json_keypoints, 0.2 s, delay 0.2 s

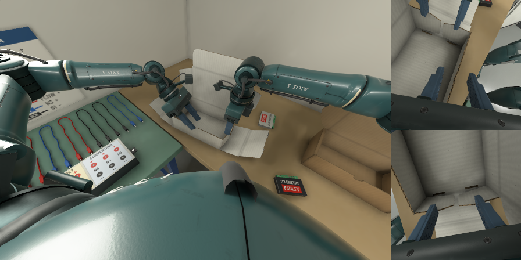R 451 -36 80, 1 1 -100, 96 -27 1, 65. L 417 100 96, -14 -65 -74, -99 14 6, 42. Base. Head 14 52. Camera 102 19 458, 60 15 -78, 24 -97 0
{"right": {"points": [449.5, -37.6, 199.5, 409.6, -24.7, 79.3, 491.7, -48.0, 79.8]}, "left": {"points": [434.0, 179.0, 185.2, 386.8, 104.7, 98.0, 447.7, 96.2, 94.1]}, "base": [0.0, 0.0, 0.000], "head": [0.242, 0.900]}

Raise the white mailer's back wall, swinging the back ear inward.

{"right": {"points": [449.6, -38.2, 191.2, 408.6, -25.6, 71.5, 489.5, -48.9, 70.9]}, "left": {"points": [455.7, 238.5, 228.9, 431.4, 154.7, 140.9, 482.3, 183.4, 121.2]}, "base": [0.1, -0.1, 0.000]}
